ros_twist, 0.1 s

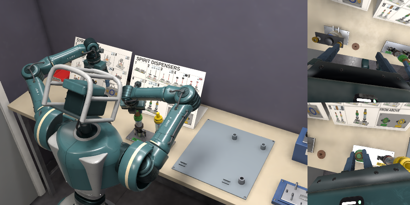R 426 72 1055, 46 18 -87, 37 -93 1, 22. L 467 333 1121, 0 0 -100, 0 -100 0, 110. Base. Camera -631 -781 2175, 64 45 -62, 53 -85 -7

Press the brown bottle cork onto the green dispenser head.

right_twist: {linear: {x: 0.000, y: 0.000, z: 0.000}, angular: {x: 0.00, y: 0.00, z: 0.00}}
right_gripper: {position: 0.036}
left_twist: {linear: {x: 0.000, y: 0.000, z: 0.000}, angular: {x: 0.00, y: 0.00, z: 0.00}}
left_gripper: {position: 0.110}
cmd_vel: {linear: {x: 0.000, y: 0.000}, angular: {z: 0.00}}
